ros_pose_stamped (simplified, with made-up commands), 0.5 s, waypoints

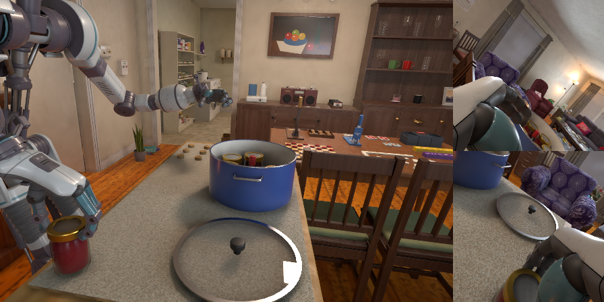R 459 -433 113, -6 4 -100, 99 12 -5, 62, tips 20 16 153, 34 100 155, 9 98 154. L 599 332 263, -2 -97 -25, -98 6 -16, 85, tips 21 -5 153, 33 -110 154, 9 -110 154. Base. Camera 838 -847 442, -13 94 -32, 99 15 4
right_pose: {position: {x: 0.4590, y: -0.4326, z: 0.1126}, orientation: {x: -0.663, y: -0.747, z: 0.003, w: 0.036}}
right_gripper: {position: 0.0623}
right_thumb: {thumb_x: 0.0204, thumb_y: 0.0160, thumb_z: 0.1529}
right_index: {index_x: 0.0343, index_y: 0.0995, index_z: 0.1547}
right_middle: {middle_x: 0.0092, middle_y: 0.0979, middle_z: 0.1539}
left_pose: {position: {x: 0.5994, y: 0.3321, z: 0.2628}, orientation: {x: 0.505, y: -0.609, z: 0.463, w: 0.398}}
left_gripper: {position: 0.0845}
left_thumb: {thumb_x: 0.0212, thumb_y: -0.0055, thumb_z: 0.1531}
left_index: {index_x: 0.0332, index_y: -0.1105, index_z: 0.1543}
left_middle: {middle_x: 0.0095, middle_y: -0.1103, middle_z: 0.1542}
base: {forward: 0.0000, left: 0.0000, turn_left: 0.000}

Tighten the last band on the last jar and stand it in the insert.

right_pose: {position: {x: 0.4573, y: -0.4345, z: 0.1093}, orientation: {x: -0.895, y: -0.445, z: -0.007, w: 0.030}}
right_gripper: {position: 0.0473}
right_thumb: {thumb_x: 0.0242, thumb_y: 0.0500, thumb_z: 0.1460}
right_index: {index_x: 0.0322, index_y: 0.0822, index_z: 0.1527}
right_middle: {middle_x: 0.0088, middle_y: 0.0835, middle_z: 0.1510}
left_pose: {position: {x: 0.6001, y: 0.3316, z: 0.2628}, orientation: {x: 0.506, y: -0.610, z: 0.462, w: 0.398}}
left_gripper: {position: 0.0844}
left_thumb: {thumb_x: 0.0213, thumb_y: -0.0062, thumb_z: 0.1532}
left_index: {index_x: 0.0332, index_y: -0.1103, index_z: 0.1543}
left_middle: {middle_x: 0.0095, middle_y: -0.1105, middle_z: 0.1542}
base: {forward: -0.0001, left: 0.0000, turn_left: 0.000}
